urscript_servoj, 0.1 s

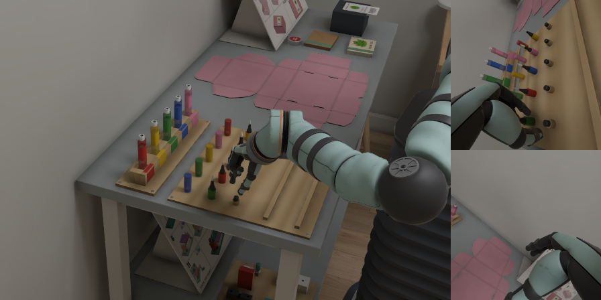R joints 116 76 -70 123 -123 106 -139, 419 -156 423, 0 0 -100, 100 0 0, 81, tips 13 -10 103, 18 89 104, 3 90 105. L joints -1 74 -17 121 61 -49 15, 400 363 50, 15 21 -97, -81 58 0, 14, tips 13 -21 104, 13 -58 106, 6 -36 62. Torso joints 272. Base. Camera -19 1213 765, 39 -73 -56, -87 -50 5
servoj([2.0246, 1.3229, -1.2230, 2.1510, -2.1476, 1.8510, -2.4240]) # right
rq_move(0) # right
set_thumb([0.013, -0.010, 0.103]) # right
set_index([0.018, 0.089, 0.104]) # right
set_middle([0.003, 0.090, 0.105]) # right
servoj([-0.0104, 1.2931, -0.2908, 2.1048, 1.0561, -0.8623, 0.2704]) # left
rq_move(212) # left
set_thumb([0.013, -0.021, 0.104]) # left
set_index([0.013, -0.058, 0.106]) # left
set_middle([0.006, -0.036, 0.062]) # left
set_torso([0.272])
set_base([0.000, 0.000, 0.0000])

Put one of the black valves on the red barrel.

servoj([2.0242, 1.3223, -1.2234, 2.1498, -2.1479, 1.8506, -2.4245]) # right
servoj([-0.0082, 1.2547, -0.3161, 2.0728, 1.0221, -0.8451, 0.2463]) # left
set_thumb([0.013, -0.022, 0.104]) # left
set_index([0.012, -0.058, 0.105]) # left
set_middle([0.005, -0.036, 0.061]) # left
set_base([0.000, 0.000, -0.0003])
